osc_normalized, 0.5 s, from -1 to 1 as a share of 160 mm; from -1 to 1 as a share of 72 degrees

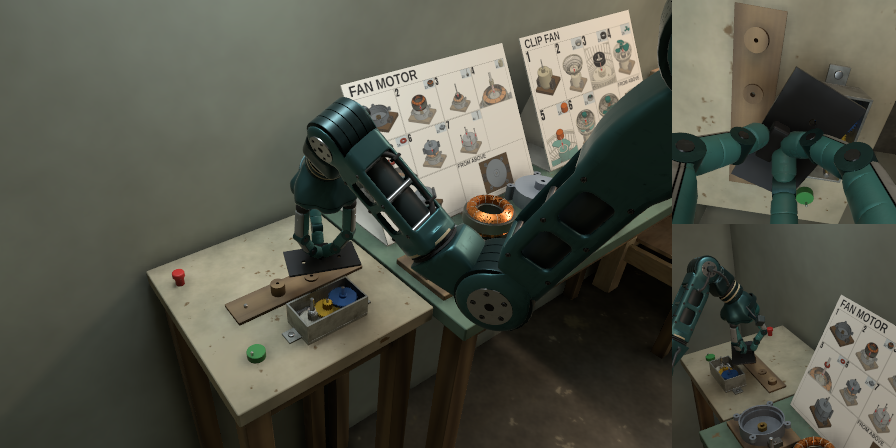R 479 93 99, 5 3 -100, -88 48 -3, 6, tips 0 -22 152, 6 3 151, -5 3 151. Base. Camera -24 519 606, 61 -55 -57, -68 -74 -1

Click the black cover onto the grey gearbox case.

[-0.217, 0.151, -0.043, -0.001, 0.000, 0.253, 0.84, 0.000, 0.000, 0.000, 0.000, 0.000, 0.000, 0.000, 0.000, 0.000, 0.000, 0.000, 0.000]
